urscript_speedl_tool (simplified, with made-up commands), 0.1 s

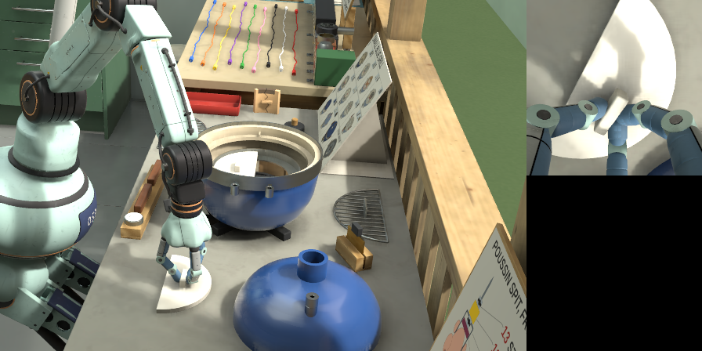R -101 877 1257, 1 100 1, 100 -1 -4, 5, tips 0 -15 145, 5 7 142, -6 7 142. Base. Camera 901, 3 46 89, 100 -6 0

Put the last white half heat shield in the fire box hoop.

speedl(in_tool([0.000, 0.001, -0.061, 0.00, 0.00, 0.00]), a=5)
rq_move(208)
set_thumb([0.000, 0.000, 0.000])
set_index([0.000, 0.000, 0.000])
set_middle([0.000, 0.000, 0.000])
set_base([0.000, 0.000, 0.00])
